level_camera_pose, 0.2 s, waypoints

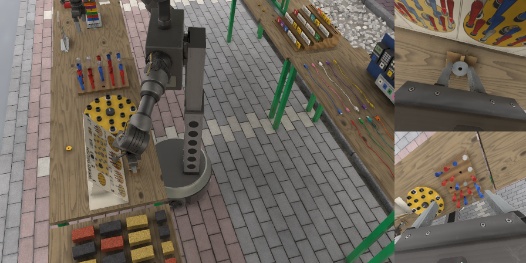R -637 1126 1790, 0 100 0, 0 0 100, 110. L -274 1517 1047, 0 100 0, -25 0 97, 37. Base. Camera 2343, 3 75 66, 100 -4 0
R341782698500600500500500600110 L431879512500600500475500597037 B500500500

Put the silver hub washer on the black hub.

L430871515500600500485500599022
